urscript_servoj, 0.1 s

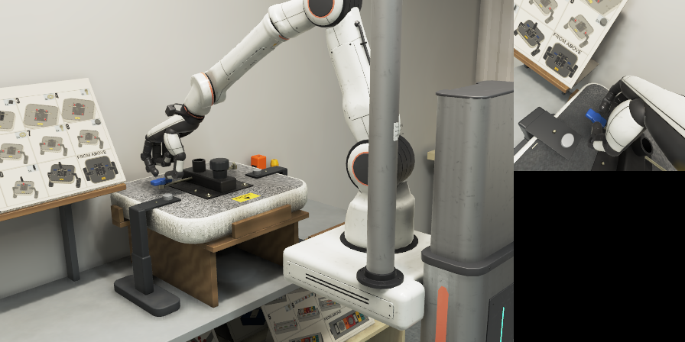R joints -12 13 112 8 19 -10, 658 173 292, 1 13 -99, 99 14 3, 17, tips 24 39 154, 24 93 157, 9 62 105, -14 57 94, -31 56 84. Torso joints 542. Base. Camera -692 1026 748, 72 -64 -27, -67 -74 -3
servoj([-0.2087, 0.2251, 1.9567, 0.1371, 0.3281, -0.1661])
rq_move(223)
set_thumb([0.024, 0.039, 0.154])
set_index([0.024, 0.093, 0.157])
set_middle([0.009, 0.062, 0.105])
set_ring([-0.014, 0.057, 0.094])
set_little([-0.031, 0.056, 0.084])
set_torso([0.542])
set_base([0.000, 0.000, 0.0000])

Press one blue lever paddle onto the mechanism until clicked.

servoj([-0.2173, 0.1811, 2.0196, 0.1361, 0.3076, -0.1494])
set_index([0.024, 0.093, 0.156])
set_middle([0.009, 0.062, 0.104])
set_little([-0.030, 0.056, 0.084])
set_base([0.000, 0.000, -0.0004])
